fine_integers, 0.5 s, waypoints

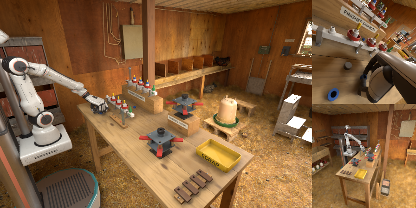R 473 53 862, 4 -2 -100, 83 -55 4, 6, tips 25 48 154, 25 86 156, 9 64 89, -15 60 80, -31 60 72. Base. Camera 76 -1236 1522, 56 72 -41, 79 -61 0
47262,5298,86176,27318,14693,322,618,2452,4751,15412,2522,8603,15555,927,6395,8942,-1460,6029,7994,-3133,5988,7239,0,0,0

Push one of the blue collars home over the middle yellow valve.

49659,4638,93452,26631,15888,372,0,2575,6146,14805,2753,7326,14988,929,6405,8938,-1494,6069,7976,-3070,5985,7214,-3,1,1
